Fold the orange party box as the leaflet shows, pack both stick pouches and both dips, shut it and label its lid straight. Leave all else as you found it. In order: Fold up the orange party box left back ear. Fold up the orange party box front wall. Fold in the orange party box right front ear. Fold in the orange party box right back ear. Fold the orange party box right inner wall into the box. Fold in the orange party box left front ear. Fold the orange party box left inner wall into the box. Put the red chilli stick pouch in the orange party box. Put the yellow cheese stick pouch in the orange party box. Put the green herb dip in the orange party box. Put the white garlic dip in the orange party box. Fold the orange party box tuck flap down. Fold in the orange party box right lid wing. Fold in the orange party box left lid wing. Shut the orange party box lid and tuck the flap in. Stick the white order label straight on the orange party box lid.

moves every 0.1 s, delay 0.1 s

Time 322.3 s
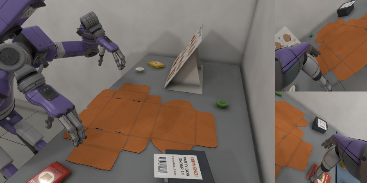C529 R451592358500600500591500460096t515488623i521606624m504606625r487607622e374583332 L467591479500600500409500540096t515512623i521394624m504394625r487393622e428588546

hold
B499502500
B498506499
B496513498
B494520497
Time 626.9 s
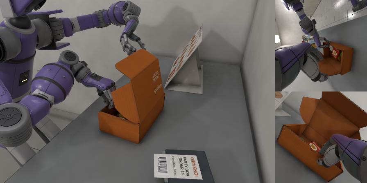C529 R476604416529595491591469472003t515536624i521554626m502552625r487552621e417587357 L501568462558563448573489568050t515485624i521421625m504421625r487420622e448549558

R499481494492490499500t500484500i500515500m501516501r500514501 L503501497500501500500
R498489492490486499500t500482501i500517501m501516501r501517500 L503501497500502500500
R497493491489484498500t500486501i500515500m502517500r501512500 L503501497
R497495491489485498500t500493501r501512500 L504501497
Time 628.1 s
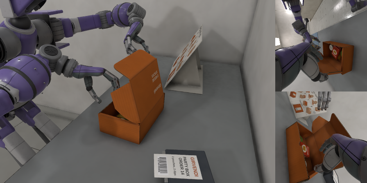C529 R473590405548584473584466542050t515514625i521579625m504580625r488580622e401569338 L505570459555563445576489564050t515485624i521421625m504421625r487420622e453550554

R497494490490485498500 L503502497
R497494490490485498500 L503502497
R498492489489484498500 L503501498500501500500
R499491489489484498500 L503501497
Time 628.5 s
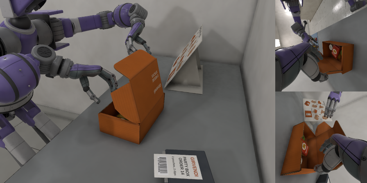C529 R472587401556578472571472565050t515514625i521579625m504580625r488580622e391564333 L506570458555562444577489563050t515485624i521421625m504421625r487420622e454550552

R500489488489485498500 L503501497500501501500
R501488488489485499500 L503502497
R502486487488484499500 L504501498500501500500
R502485487489484498500 L504501498
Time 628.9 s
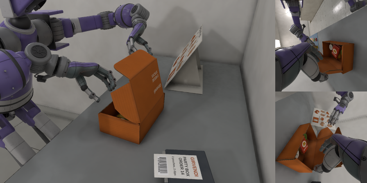C529 R472583396564572473553483583050t515514625i521579625m504580625r488580622e383558330 L507571456553563444578489562050t515485624i521421625m504421625r487420622e456550551

R502485487489485498500 L503501497500501500500
R503485487489485498500 L503501497500501500500
R503485487488484498500 L503501497500501500500
R502486488489485498500 L503502498500501500500
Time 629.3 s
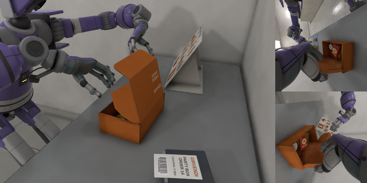C529 R474576391572565478532497595050t515514625i521579625m504580625r488580622e378552329 L509571455553563443579489561050t515485624i521421625m504421625r487420622e457551549

R501491493494491499500 L502501499
hold
hold
hold
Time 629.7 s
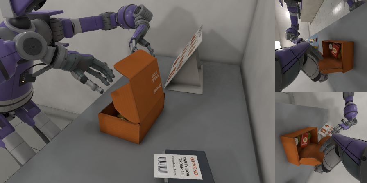C529 R474572387576562482519506598050t515514625i521579625m504580625r488580622e377551329 L510572455552563442579489560050t515485624i521421625m504421625r487420622e458551548

hold
hold
R500501500
R500502500499500500500
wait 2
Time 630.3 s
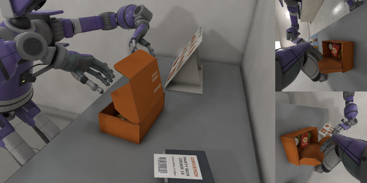C529 R474572387576562481519506598050t515514625i521579625m504580625r488580622e377551329 L510572455552563442579489560050t515485624i521421625m504421625r487420622e458551548

hold
R508506498501501500500t500507499i500495500m500496500r500495500e503498500 L505506493501501500500t500495500i500505500m500505500r500505500
R517512497501502499500 L511512487
R521515496500503499500m500496500r500495500 L514516484t500495500i500505500m500505500r500505500e511502486
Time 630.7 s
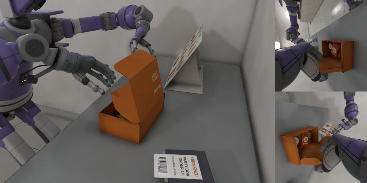C529 R476574387576562481520506598046t515517625i521577625m504578625r488578622e377550329 L511573453552563442580488559046t515483624i521423625m504423625r487422622e459551547

R520516496500503500500t500504500i500496500m500496500r500495500 L514516485t500496500i500505500m500505500r500505500e510502486
R519515495i500496500m500496500r500495500 L513515485t500496500i500504500m500505500r500505500e511504484
R517513495t500503500i500496500m500496500r500495500 L512514486i500504500m500505500r500505500e509504486
R511510497t500503500i500496500m500496500r500495500 L507510491t500496500i500504500m500505500r500505500
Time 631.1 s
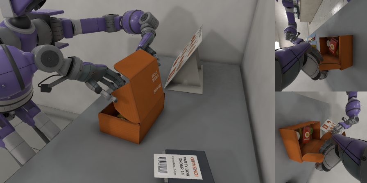C529 R485581385576562479523506597035t515522624i521572625m504573625r488571622e383552330 L517580446552563442580489559034t515478624i521429625m504429625r487429622e464552540

Rt500504500i500496500m500496500r500494500 L502503497t500496500i500504500m500505500r500505500
Ri500496500m500496500r500494500 Lt500496500i500504500m500505500r500505500
Rt500504500i500496500m500496500r500494500 Lt500496500i500504500m500505500r500505500
Rt500504500i500496500m500496500r500494500 Lt500496500i500504500m500505500r500505500
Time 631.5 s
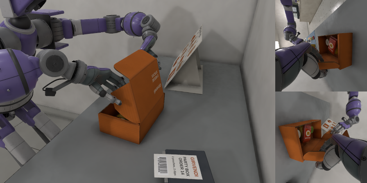C529 R487582385576562479523506597027t515526624i521567625m504568625r488564622e385553331 L518581445552563442580489559025t515474624i521433625m504435625r487435622e465553538

Rt500504500i500496500m500496500r500494500 Lt500496500i500504500m500505500r500505500
Rt500504500i500496500m500496500r500499500 Lt500496500i500504500m500505500r500505500
Rt500504500i500496500m500496500 Lt500496500i500504500m500505500r500505500
Rt500504500i500496500m500496500 Lt500496500i500505500m500505500r500500499
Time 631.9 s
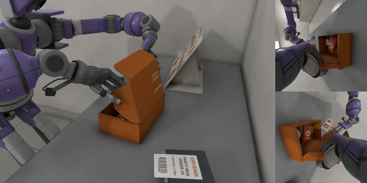C529 R487582385576562479523506597016t515531624i521561625m504563625r487561622e385553331 L518581445552563442580489559014t515469624i521439625m504442626r487440622e465553538

Rt500504500i500496500m500496500 Lt500495500i500505500m500506500r500499500
Rt500504500i500496500m500496500 Lt500495500i500505500m500506500
Rt500504500i500495500m500496500 Lt500495500i500505500m500501499
Rt500504500i500495500m500501500 Lt500500499i500505500m500500499
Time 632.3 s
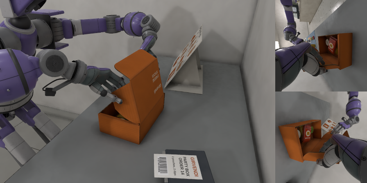C529 R487582385576562479523506597009t515535624i521558625m504559625r487561622e385553331 L518581445552563442580489559006t515466625i521444625m504446627r487439622e465553538

Rt500504500i500500499m500501500 Li500505500
Rt500504500i500501500 Lt501489497i499504498m501507498r500502499
Rt500504500 Lt502478492i499509495m501510496r501504499
Rt500502500r500499499 Lt503475490i499510494m501511495
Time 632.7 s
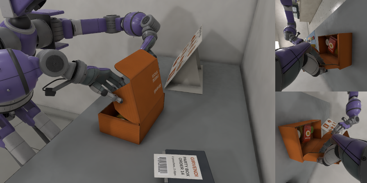C529 R487582385576562479523506597004t516540624i521557625m504560625r487561622e385553331 L518581445552563442580488559001t515463624i521449625m504445626r487440622e465553538

Rt500508497i500494498m500496499r500498499 Lt503477490m500511494
Rt502518492i499488495m500493497r500497499 Lt502477490i499513494m500511494r500503499
Rt503527487i499484493m501491496r500496499 Lt502477490
Rr501495498 Lm502512494
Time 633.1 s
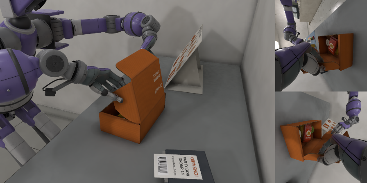C529 R487582385576562479523506597000t515542624i521555625m504559625r487561622e385553331 L518582445552563442580489559000t515460623i522448624m503446626r488443621e465553538

Rt504525488 Lt502476489
Rt504524488
R500499500r500496499
hold
hold
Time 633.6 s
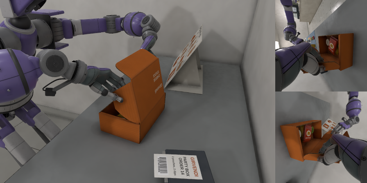C529 R487582385576562479522506597000t515543623i522555625m505558625r488561622e385553331 L518581445552563442580489559000t516460623i522448624m506446626r488444621e465553538

hold
R502499502502506500500 L498500498498493501500
R504499505503512499500 L496500495497485501500
R504500507503514499500 L494501494497482502500
R505500507504514499500 L494501494496482502500
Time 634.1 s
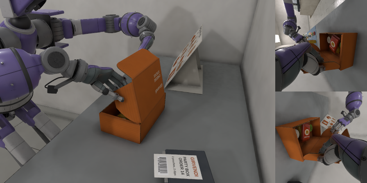C529 R488582386573562471535503594000t515543623i522555625m505558625r488560621e388554332 L517582443560563450569492572000t516460623i522448624m506446626r488444621e463553542

R506499506504514499500 L495501494496483502500
R506499507503514498500 L494501493496482502500
R505500507503514498500 L494501494496482503500e497485503
R505501507503514497500 L494501493496482503500e499484499
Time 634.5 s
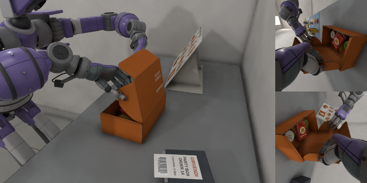C529 R490582388568562461551498586000t515543623i522555625m505558625r488560621e393556333 L515582442568562462551497586000t516460623i522449624m506447626r488444621e461551544

R505504507500510493500 L495501492496483502500e502490498
R504507506498506490500 L496501492496483501500
R503509505496502488500 L497502493495484499500
R503511503495499487500 L498503495494485496500
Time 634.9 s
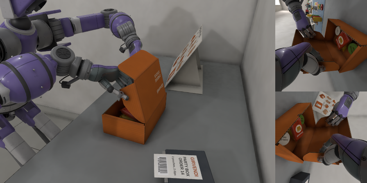C529 R492583390570553452561491578000t515543623i522555625m505557624r488559621e398563336 L513583439576561478525504597000t516460623i523448624m506447626r488445620e462548543

R504514503494498487500 L499507499493490491500
R505516502494497487500e494520503 L499511502492494486500
R505516502494497487500 L500514505492496483500
R505516501494497487500 L501515505492497482500
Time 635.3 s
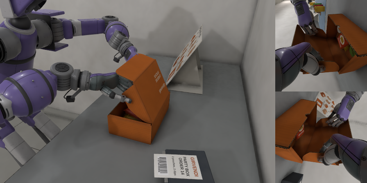C529 R494587391579537451557486581000t515543623i522555625m505557624r488558621e397570336 L513586439586548481516510598000t517460623i523448624m506447625r488445620e461556544

R505517500494498488500 L502516503493498483500
R505518499494498487500 L503516503494498482500
R504518500494497487500r500497499 L503517503494497482500
R504518500493497488500 L503519503495498482500
